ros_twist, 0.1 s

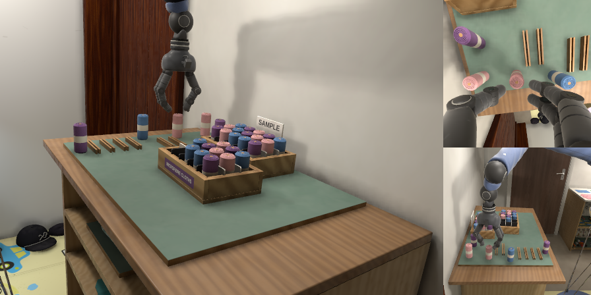R 693 291 120, 0 -1 -100, -99 -13 1, 44, tips 0 -34 176, 15 32 178, -15 32 178. Base. Camera 479 -918 339, 29 92 -28, 96 -28 8

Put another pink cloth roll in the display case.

twist: {linear: {x: 0.000, y: -0.007, z: 0.000}, angular: {x: 0.00, y: 0.00, z: 0.00}}
gripper: {position: 0.044}
thumb: {thumb_x: 0.000, thumb_y: 0.000, thumb_z: 0.000}
index: {index_x: 0.000, index_y: 0.000, index_z: 0.000}
middle: {middle_x: 0.000, middle_y: 0.000, middle_z: 0.000}
cmd_vel: {linear: {x: 0.000, y: 0.000}, angular: {z: 0.00}}
